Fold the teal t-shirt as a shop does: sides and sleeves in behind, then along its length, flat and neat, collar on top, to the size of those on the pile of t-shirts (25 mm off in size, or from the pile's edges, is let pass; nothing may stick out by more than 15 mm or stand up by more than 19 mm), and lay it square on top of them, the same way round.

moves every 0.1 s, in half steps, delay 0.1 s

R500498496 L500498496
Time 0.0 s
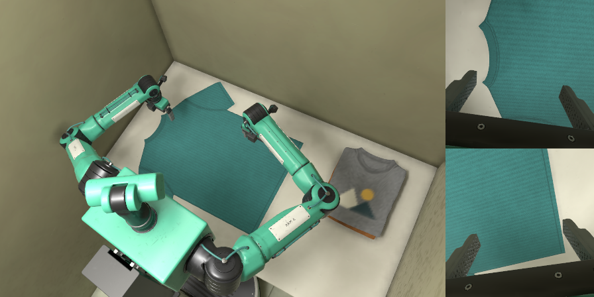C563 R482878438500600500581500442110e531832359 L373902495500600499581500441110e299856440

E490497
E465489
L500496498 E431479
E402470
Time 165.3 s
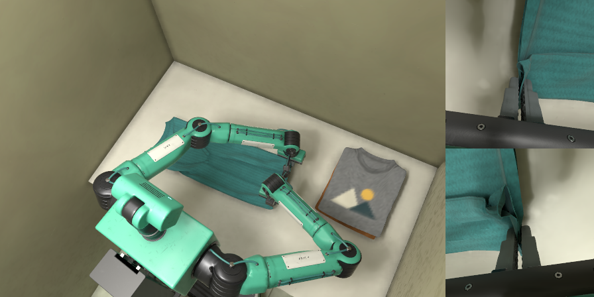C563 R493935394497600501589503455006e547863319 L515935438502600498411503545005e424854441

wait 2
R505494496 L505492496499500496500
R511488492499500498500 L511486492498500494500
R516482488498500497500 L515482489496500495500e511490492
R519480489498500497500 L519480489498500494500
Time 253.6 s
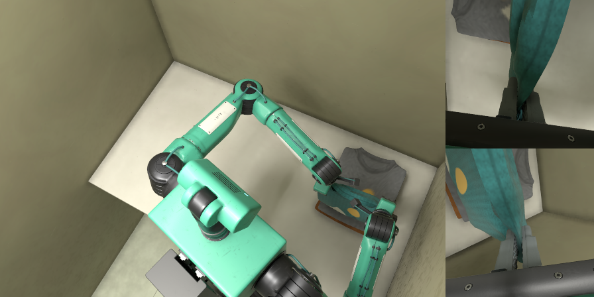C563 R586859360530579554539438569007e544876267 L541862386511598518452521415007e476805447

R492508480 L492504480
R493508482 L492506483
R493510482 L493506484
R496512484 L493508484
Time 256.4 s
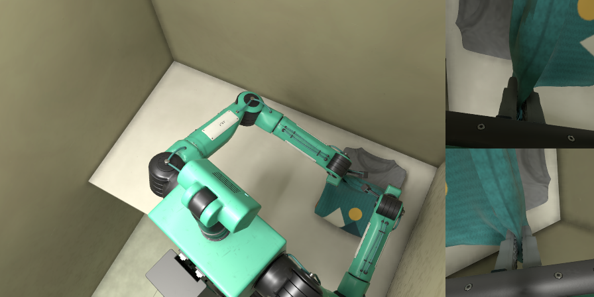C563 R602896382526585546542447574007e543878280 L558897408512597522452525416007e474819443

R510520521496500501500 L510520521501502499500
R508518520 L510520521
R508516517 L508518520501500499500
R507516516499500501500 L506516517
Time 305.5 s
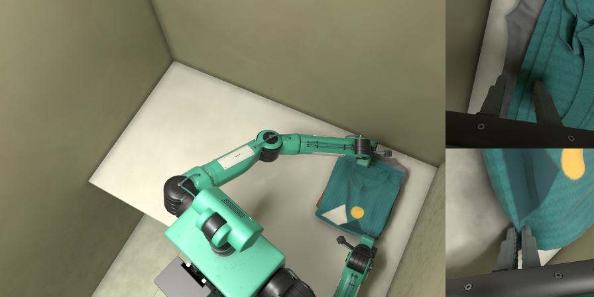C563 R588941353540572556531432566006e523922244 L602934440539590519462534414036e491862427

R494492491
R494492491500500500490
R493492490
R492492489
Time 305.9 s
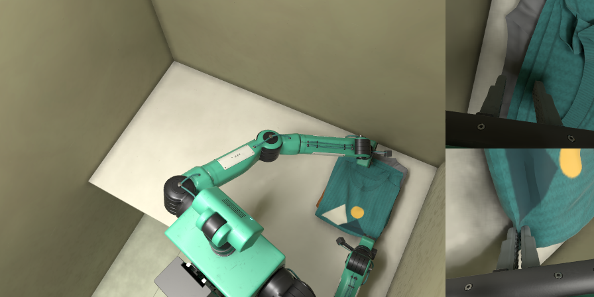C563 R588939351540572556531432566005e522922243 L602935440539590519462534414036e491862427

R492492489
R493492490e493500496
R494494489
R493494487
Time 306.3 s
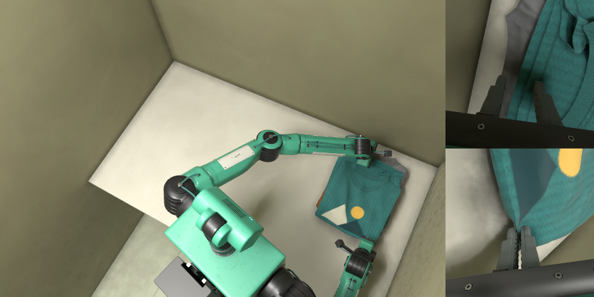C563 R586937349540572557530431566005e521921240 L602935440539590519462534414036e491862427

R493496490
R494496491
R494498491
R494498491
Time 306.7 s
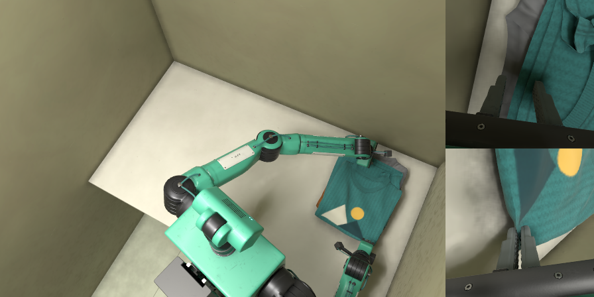C563 R585937347540572557530431566005e520920238 L602934440539590519462534414036e491862427

R494498491499502499500
R496498493
R497498494
hold
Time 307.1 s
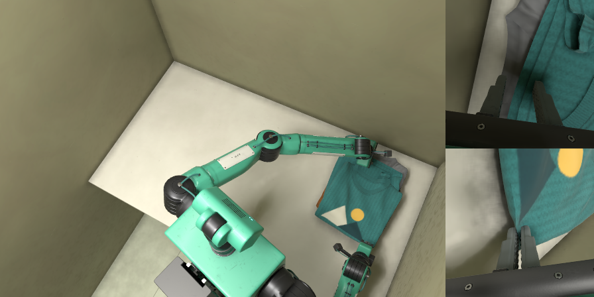C563 R584937345541572556531432566005e519920236 L602934440539590519462534414036e491862427

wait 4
R497498497
R496498496
R494498494
R494498494
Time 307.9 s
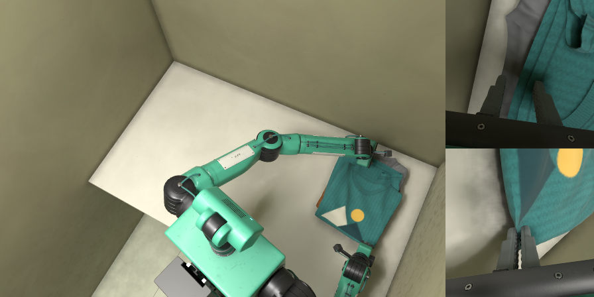C563 R584936344541572556531432566005e518919235 L602934440539590519462534414036e491862427

R496500493
R496500493
R494498494
R494498494
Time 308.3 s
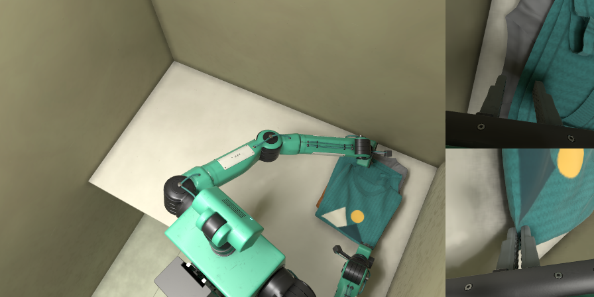C563 R583936343541572556531431566005e518918234 L602934440539590519462534414036e491862427

hold
hold
hold
hold
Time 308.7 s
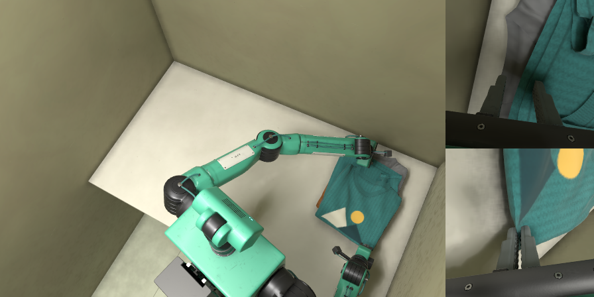C563 R583936343541572556531431566005e517918233 L602934440539590519462534414036e491862427

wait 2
R499498499497500500537
hold
R497498500500500500500
hold
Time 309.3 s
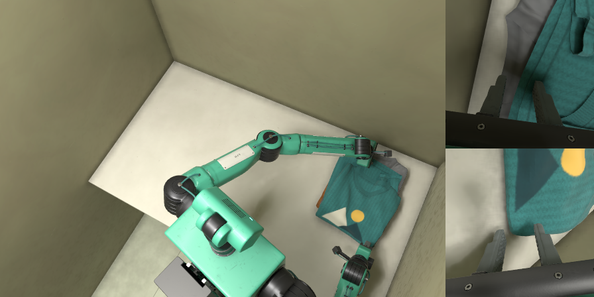C563 R583936342541573555531432567042e518918233 L602934440539590519462534414036e491862427

R497498500
R496494496
R492488491501500501500
R485484490e493498493
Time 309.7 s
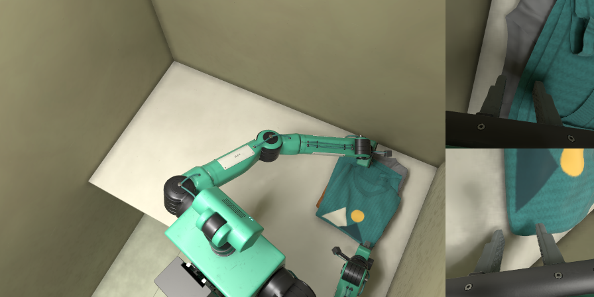C563 R582936341540573556531432567042e517918233 L602935440539590519462534414036e491862427

R482480490500500503500e493498496
R477478494e496498499
R475480500497500503500e497502503
R466484511499500504500e494510514
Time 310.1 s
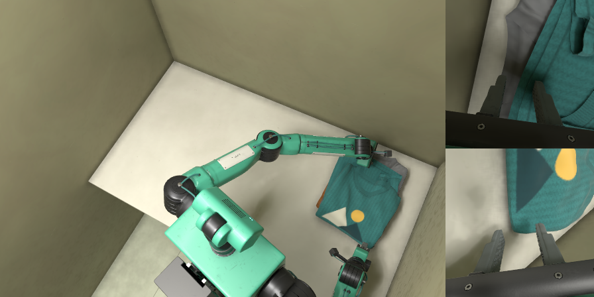C563 R578931340539573556532432566042e516917231 L602934440539590519462534414036e491862427

R457486525500500506500e490516524
R446488536500500506500e483522537
R436488543503500506500e476526544
R432492545503498506500e470526544
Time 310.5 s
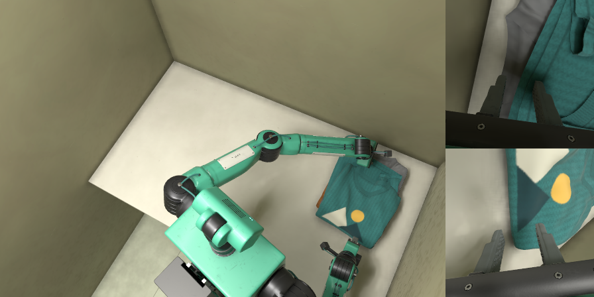C563 R568929346536575556535434566042e513920236 L602935440539590519462534414036e491862427

R432496545501498507500e467524546
R435496545503500506500e464520544
R436500543504500504500e461516541
R440502542e461514538
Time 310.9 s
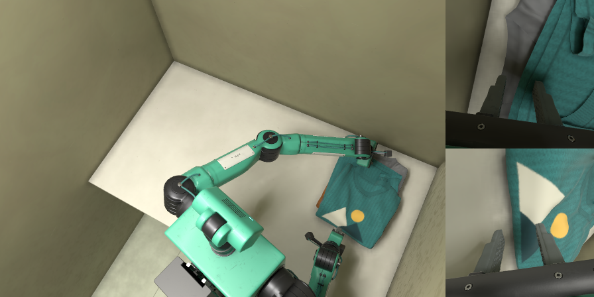C563 R553928356533575557538434565042e505925246 L602934440539590519462534414036e491862427

R442504540503500503500e463510536
R447504538504500504500e464508529
R456506532e469506525
R467506527503498503500e476502518
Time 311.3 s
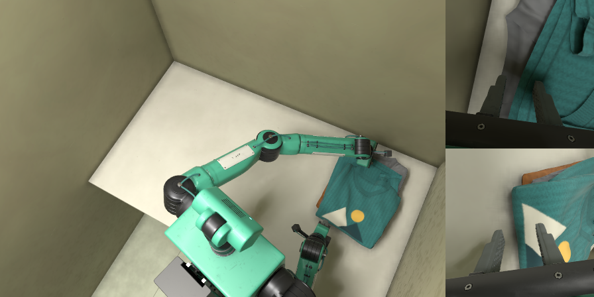C563 R542929364531574559540433563042e496928253 L602934440539590519462534414036e491862427

R474506520504498501500e482500510
R483508514504500501500
R489510511
R493506507503500500500
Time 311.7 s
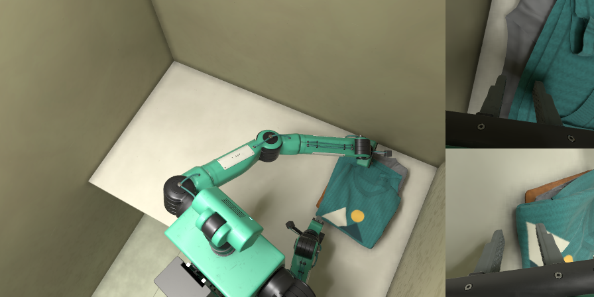C563 R537931368530573561540432562042e491928256 L602934440539590519462534414036e491862427

hold
hold
R500500500
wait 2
R504512507
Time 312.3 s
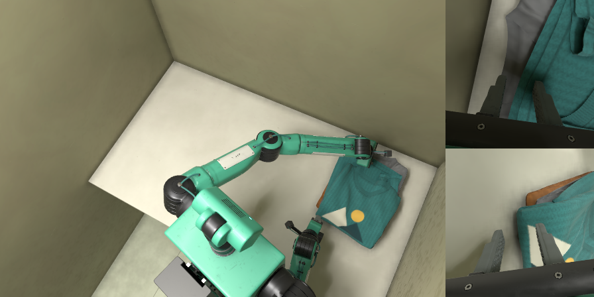C563 R536932369530573562540432561042e491928255 L602934440539590519462534414036e491862427

R510522516
R513524518
R513522518
R511518520
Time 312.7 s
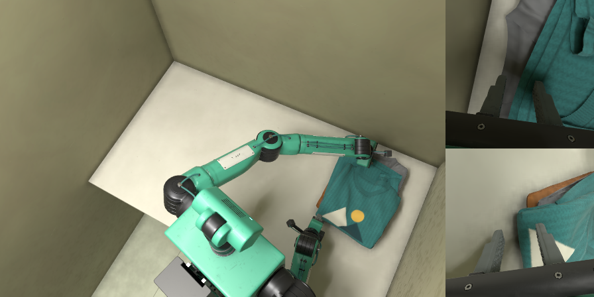C563 R538936372530573562540432561042e492928257 L602934440539590519462534414036e491862427

R511516520
R511514520
R510508518
R508504517
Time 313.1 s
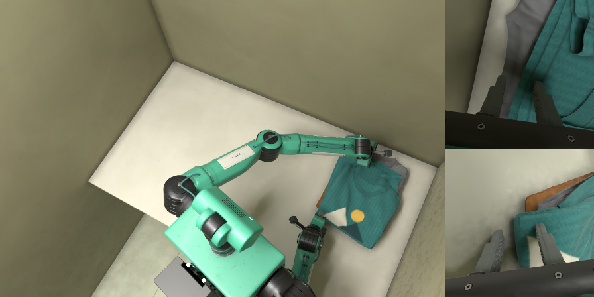C563 R541940376530573562540432561042e495929260 L602934440539590519462534414036e491862427

R510502516
R508502514
R506500511
R501500507
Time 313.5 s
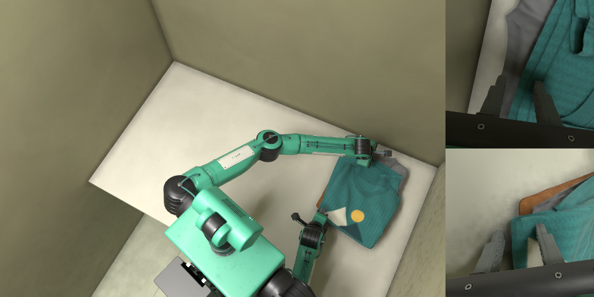C563 R543941380530573562540432561042e497930264 L602934440539590519462534414036e491862427

hold
hold
R501502504500500500482
hold
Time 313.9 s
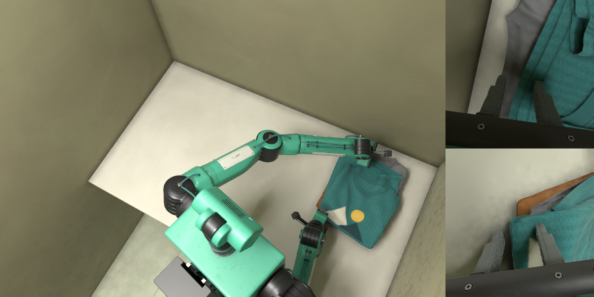C563 R543941380530573562540431561042e497930264 L602934440539590519462534414036e491862427

hold
hold
hold
R499508501499500501490
R499508501499500501490
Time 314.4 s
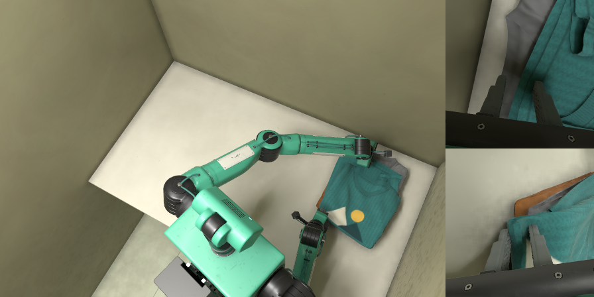C563 R544940381530572563540431560017e497930265 L602934440539590519462534414036e491862427

R500508500496500501492
R501508501496500501492e497502508
R500508503499500501495
R499508501499500501495
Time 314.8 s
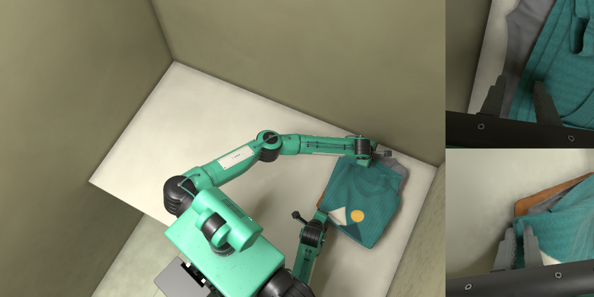C563 R544940381530572562540431561008e497930265 L602934440539590519462534414036e491862427

R500508500
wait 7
R497504497
R494500494
R493496493
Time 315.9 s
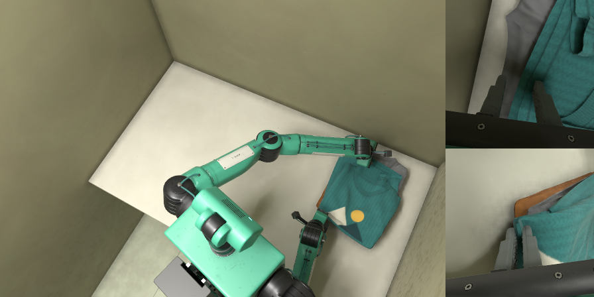C563 R543940380530572562540431561008e496930265 L602934440539590519462534414036e491862427

R492494491
R492492491
R493492490
R492492489
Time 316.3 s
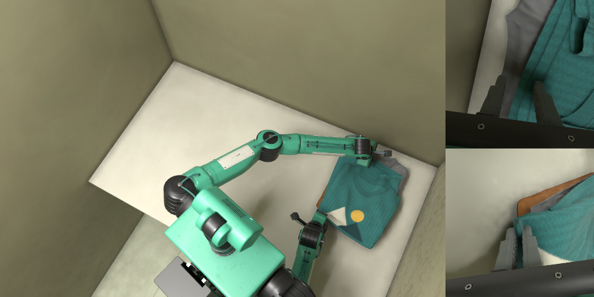C563 R542939379530573562540432561008e496930264 L602934440539590519462534414036e491862427

R492494489
R492496489
R492496489
R492496489
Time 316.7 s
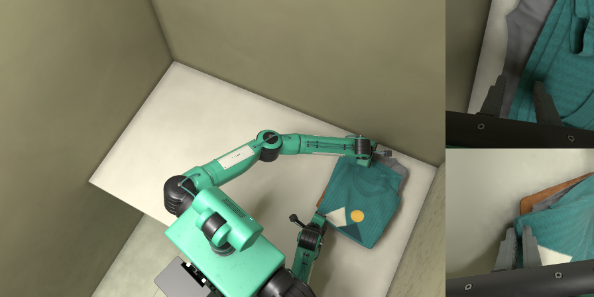C563 R541937376530573562540432561008e495930262 L602934440539590519462534414036e491862427

R493496490
R493498490
R493498490
R494498491
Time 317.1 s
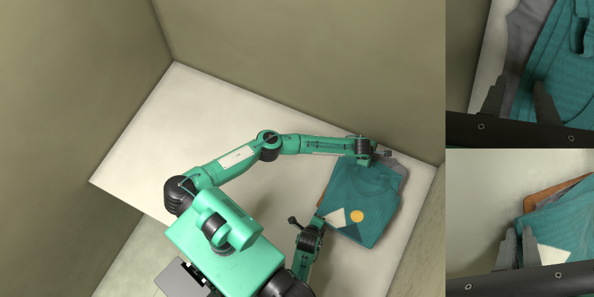C563 R539937374530573562540432561008e494929259 L602934440539590519462534414036e491862427

R493498493
hold
hold
hold
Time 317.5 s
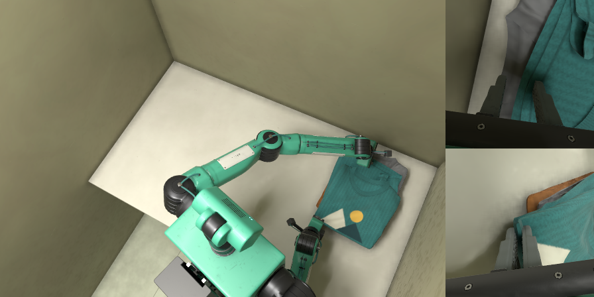C563 R538936373530573562540432561008e493928257 L602934440539590519462534414036e491862427

R499500499
hold
R499500499500500500532 L497508503501500499504
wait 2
L496510499
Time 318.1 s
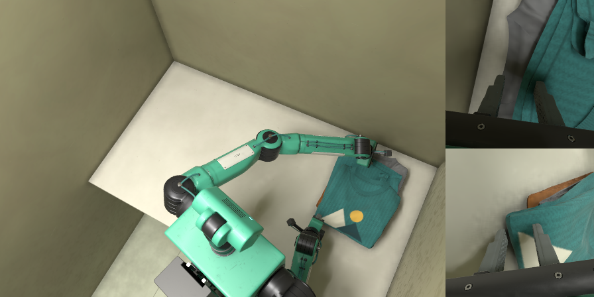C563 R538937373530573562540432561040e493928257 L602934440539590519462535414039e490862427

R499498499
R496494496e491500503
R493490490
R492484486
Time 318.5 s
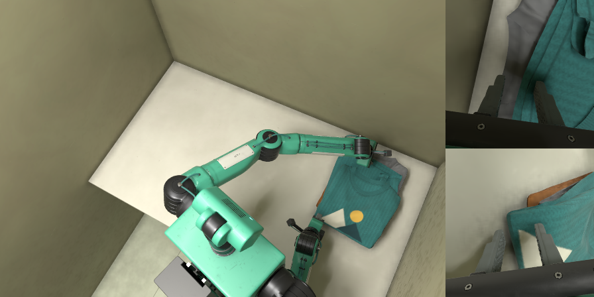C563 R538936372530573562540432561040e492928257 L602934440540590519462535414039e490862427

R493478482
R497474480497500500500
R503472480
R517470480496500499500
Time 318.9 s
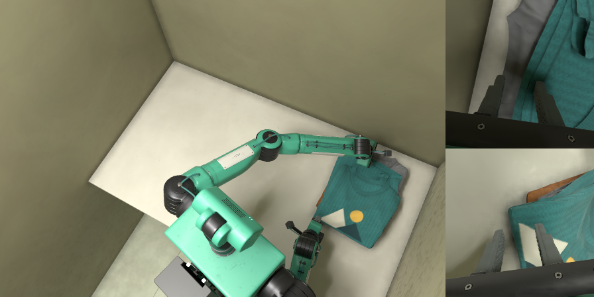C563 R537932368530573561540432562040e491928255 L602934440540590519462535414039e490862427

R534470478493500499500
R553472474493500499500e548506509
R567472468493500496500e557504506
R574478467492500497500e566500502
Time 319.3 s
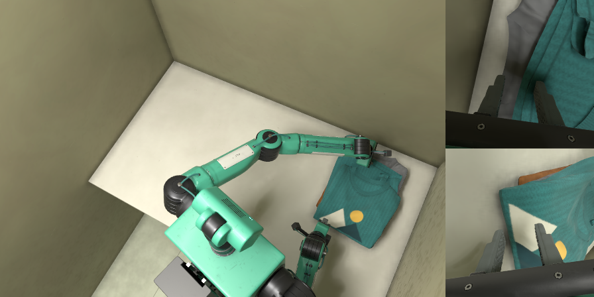C563 R544925363531575558540434564040e499929256 L602934440540590519462535414039e490862427

R581484468490500498500e571498501
R588490470490500498500e574494503 L496504499
R591492473489500500500e576492506 L494496500
R586492482490500501500e576492515 L494486500
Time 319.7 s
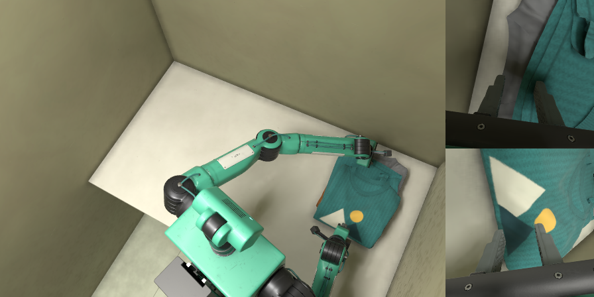C563 R562922356532579553538438569040e514928256 L602934440539590519462535414039e490862427

R575490494490500501500e569492525 L492476500e497484511
R562490509490500501500e565492540 L487474501501500501500
R555488527490500501500e563492553 L482476504501500504500
R555490547491502503500e566492570 L477482503500500506500
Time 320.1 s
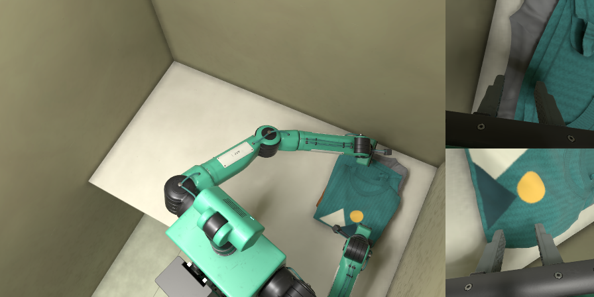C563 R580920355530583547539444573040e529926261 L601931440539590520462535415040e489859431

R559490563491502503500e566488581 L476486504501500507500
R557490570491500503500e561484588 L473490507501500510500
R552492575491500503500e556480588 L472492508501502510500
R547494577491500503500e550474588 L466496511501502510500
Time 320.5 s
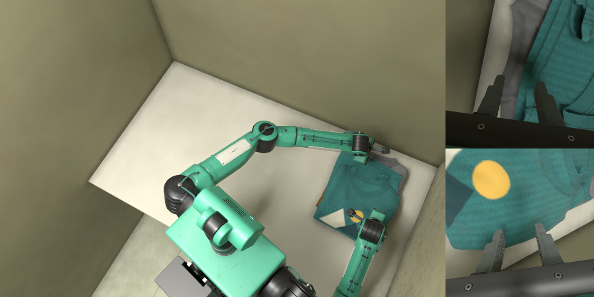C563 R593919367528587541541451577040e543923278 L597928441534592520460533415040e487857434

R545496580491500506500e546470590 L463498514501500513500
R543500584491500506500e543466589 L463498514501500513500
R546502584490502504500e540460589 L463498514501500513500
R545502582490502504500e536456588 L466496514500500511500
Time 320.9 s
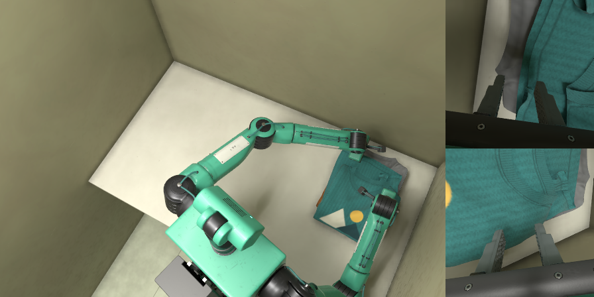C563 R604919385524591535543458580040e554917297 L590928444526594521456531415040e484856437

R540504578491500506500e530452582 L473496510501500510500
R538508572491500506500e526450581 L476498507501500510500
R536512568490500504500 L480500505500500508500
R533516563490502504500 L483502506500500506500
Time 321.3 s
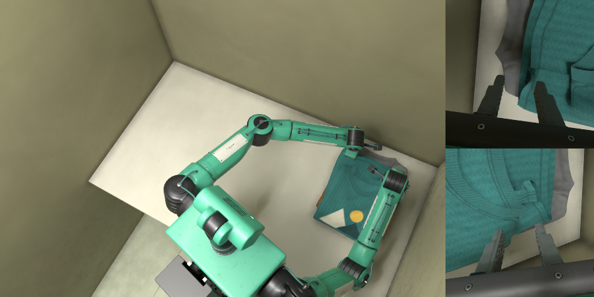C563 R614921403519594527546467583040e561907315 L584927447518596522454528416040e483854440

R528520557493502504500 L486502506500500506500
R522524545494500503500 L487504504500500506500
R519526537496500501500 L490506501499500504500
R511520523
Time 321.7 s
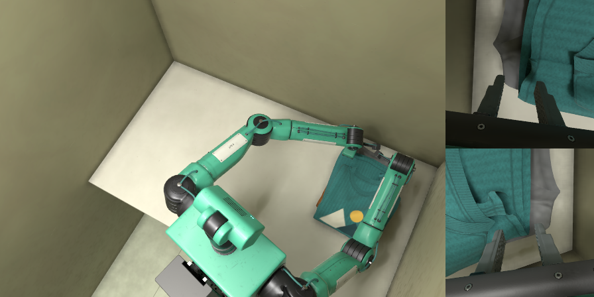C563 R621926416516597520547475584040e565896329 L581928448513597521452525416040e482855440

hold
R499500499
hold
hold
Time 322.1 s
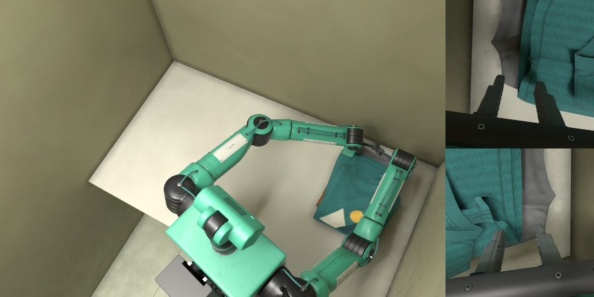C563 R623928419516597519547476585040e565893332 L580929448513597521452524416040e482855440

hold
R497508497499500501500 L497508500
R497516494 L496516501499500501500
R497518494497500500500 L497518503
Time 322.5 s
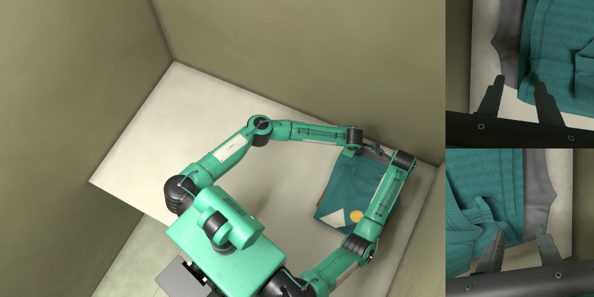C563 R623930418515597519548476585040e565893332 L580931448512597521452524415040e482855439

R497516494 L497514503499500501500
R497512497499500501500 L496512501
R497512497 L497510500497500500500
R497510497499500501500 L499510501
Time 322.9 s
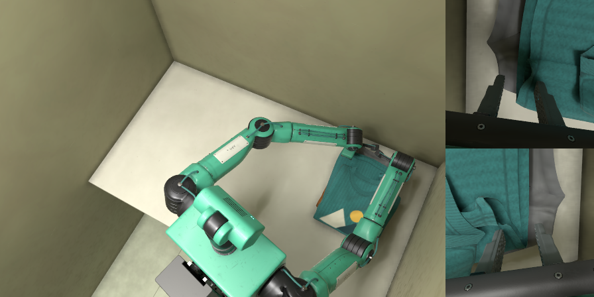C563 R623934418514597517548478585040e564894332 L580934449511597519452522415040e483858438

R497510497 L499508501499500501500
hold
hold
hold
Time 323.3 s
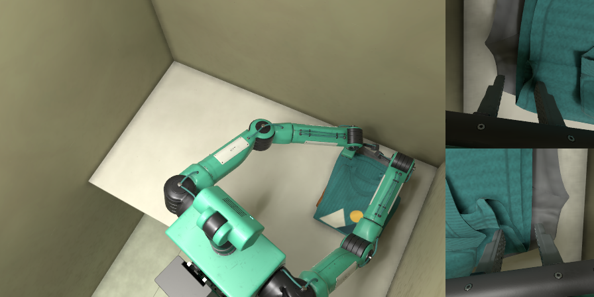C563 R623935417514598517548479585040e564894332 L580935449510598518452521415040e484858437

R500500500
R500502500
R500500503
R501500504 L497504503
R503500506 L499504504
